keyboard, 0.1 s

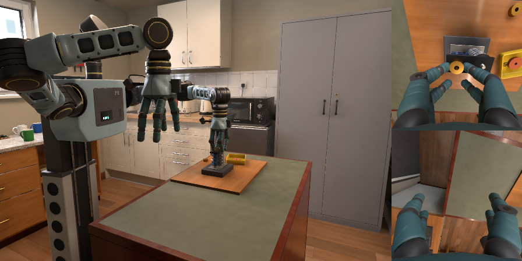R -87 109 612, 0 100 0, 27 0 96, 112, tips 19 -66 131, 19 66 131, -19 66 131, -19 -66 131. L 98 265 1059, 0 100 0, 44 0 90, 19, tips 18 17 132, 19 -18 132, -19 -17 131, -19 17 131. Base. Camera 1253, 0 18 98, 100 1 0

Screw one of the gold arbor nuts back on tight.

L> s1 e3 x16 thumb 0 -2 -2 index 0 5 -4 middle 0 5 -3 ring 0 -4 -3
